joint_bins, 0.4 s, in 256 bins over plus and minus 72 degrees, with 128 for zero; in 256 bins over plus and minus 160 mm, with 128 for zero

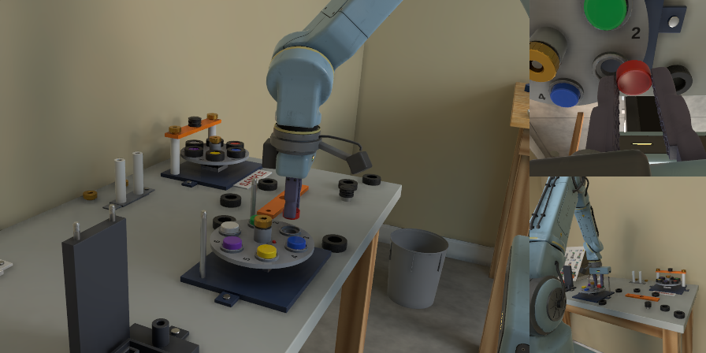R joints -24 30 2 112 -14 44 2, 484 197 79, 1 0 -100, 23 -97 1, 24. Torso joints 506. Base. Camera 224 867 367, 39 -86 -32, -90 -43 5

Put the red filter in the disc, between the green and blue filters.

125 129 129 129 128 126 129 67 128 128 128 128
